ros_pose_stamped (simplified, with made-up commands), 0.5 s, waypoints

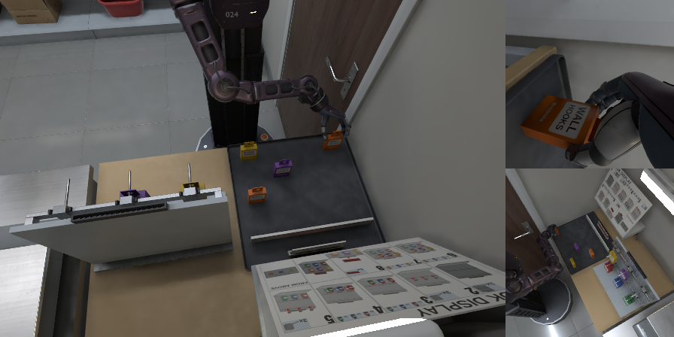R 409 269 953, 73 -2 -68, 3 100 0, 48, tips 13 10 105, 18 71 105, 3 71 106, -11 65 103, -23 66 91. Base. Camera 887 -150 1768, -44 13 -89, 21 98 4
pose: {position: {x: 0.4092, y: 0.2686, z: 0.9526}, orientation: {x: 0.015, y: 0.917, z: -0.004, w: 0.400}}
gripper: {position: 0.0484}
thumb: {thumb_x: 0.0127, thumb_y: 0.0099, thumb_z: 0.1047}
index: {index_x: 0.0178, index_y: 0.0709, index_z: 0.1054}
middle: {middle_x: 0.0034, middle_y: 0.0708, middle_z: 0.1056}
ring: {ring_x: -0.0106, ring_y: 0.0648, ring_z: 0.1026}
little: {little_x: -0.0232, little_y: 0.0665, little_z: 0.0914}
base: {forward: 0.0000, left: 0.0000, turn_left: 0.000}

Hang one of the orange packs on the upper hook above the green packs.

pose: {position: {x: 0.4086, y: 0.2684, z: 1.0071}, orientation: {x: 0.015, y: 0.917, z: -0.004, w: 0.400}}
gripper: {position: 0.0337}
thumb: {thumb_x: 0.0138, thumb_y: 0.0305, thumb_z: 0.1016}
index: {index_x: 0.0176, index_y: 0.0581, index_z: 0.1044}
middle: {middle_x: 0.0035, middle_y: 0.0610, middle_z: 0.1045}
ring: {ring_x: -0.0106, ring_y: 0.0637, ring_z: 0.1026}
little: {little_x: -0.0232, little_y: 0.0652, little_z: 0.0915}
base: {forward: 0.0002, left: 0.0001, turn_left: 0.000}
